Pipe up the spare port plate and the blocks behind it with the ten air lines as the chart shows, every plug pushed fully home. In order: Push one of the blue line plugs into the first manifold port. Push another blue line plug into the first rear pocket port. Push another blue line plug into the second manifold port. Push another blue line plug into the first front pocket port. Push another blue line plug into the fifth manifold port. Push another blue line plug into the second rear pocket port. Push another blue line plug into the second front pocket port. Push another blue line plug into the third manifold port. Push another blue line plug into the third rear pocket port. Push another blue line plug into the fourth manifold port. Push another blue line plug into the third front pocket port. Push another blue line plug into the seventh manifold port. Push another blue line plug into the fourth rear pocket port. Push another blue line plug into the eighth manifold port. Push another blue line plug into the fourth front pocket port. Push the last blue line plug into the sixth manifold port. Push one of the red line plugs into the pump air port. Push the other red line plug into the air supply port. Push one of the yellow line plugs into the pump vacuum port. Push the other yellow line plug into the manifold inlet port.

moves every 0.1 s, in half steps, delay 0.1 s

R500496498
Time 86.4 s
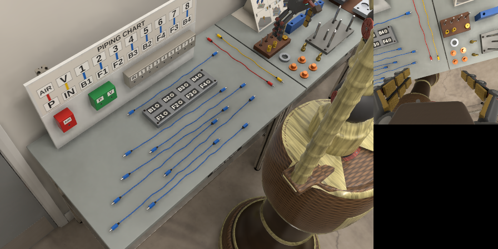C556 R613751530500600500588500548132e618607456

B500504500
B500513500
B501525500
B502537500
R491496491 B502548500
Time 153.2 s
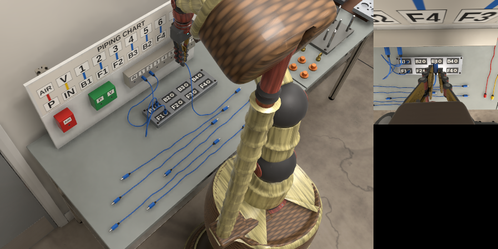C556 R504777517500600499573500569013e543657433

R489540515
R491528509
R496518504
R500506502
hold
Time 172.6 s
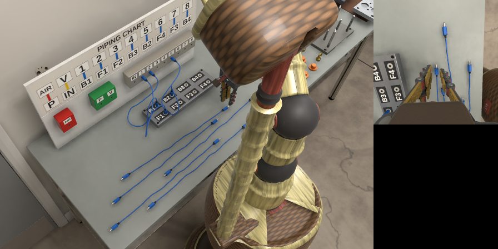C556 R554808490503600503562500421023e561655427

R493506491
R483518483500498498500
R478528476
R476534476
R483534485
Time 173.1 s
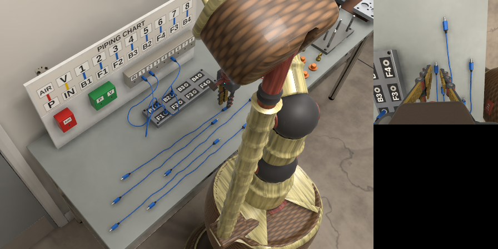C556 R550813487504600502562499422023e558658428

R495528492
R502520498
R502514498
R502506498
hold
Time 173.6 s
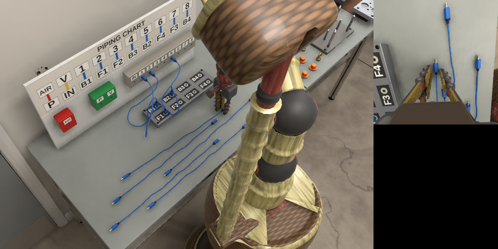C556 R548819486504600503562500422023e557661431

hold
R502502498500500500478
hold
hold
R502502496
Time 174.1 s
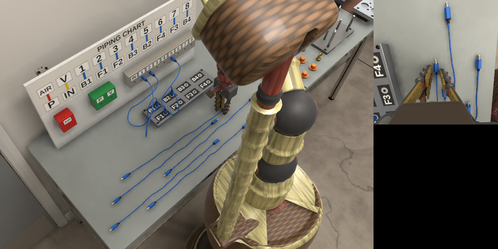C556 R548819486503600503562500422023e557661431

R502502496
hold
hold
hold
hold
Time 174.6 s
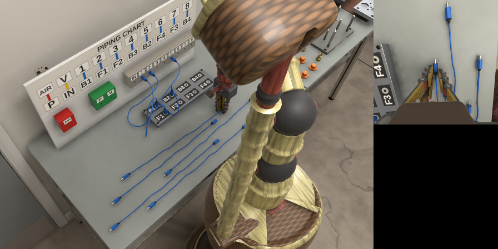C556 R548820487503600503562501422013e557661431

hold
R502494494
R502484494498500498500
R498468498496502500500
R494456498490504503500
